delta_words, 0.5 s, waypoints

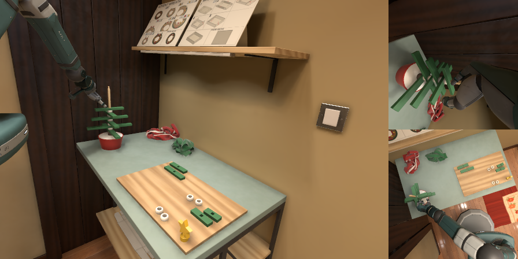R -458 251 1096, 55 76 36, -54 -1 84, 22, tips 15 21 124, 15 73 125, 6 43 74. Base. Camera 520, 2 30 95, 100 -8 0

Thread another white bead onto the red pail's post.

R right 107 down 16 near 143 tipnear 6 cw 30 tipleft 18 open 1t500501500i500500500m500500499 B500500500
